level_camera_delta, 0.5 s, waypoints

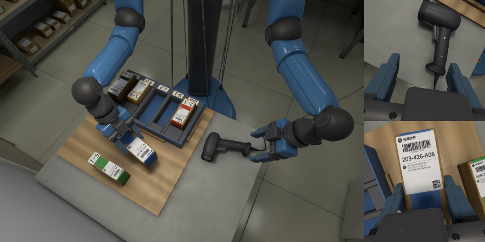R -188 644 261, 33 90 -28, -64 0 -77, 56. L 203 619 231, -49 87 10, 19 -1 98, 70. Base. Camera 1604, -3 89 46, 100 4 0

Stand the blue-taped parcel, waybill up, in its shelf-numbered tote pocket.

R519460591500579500490 L500499501500500500500 B500500500
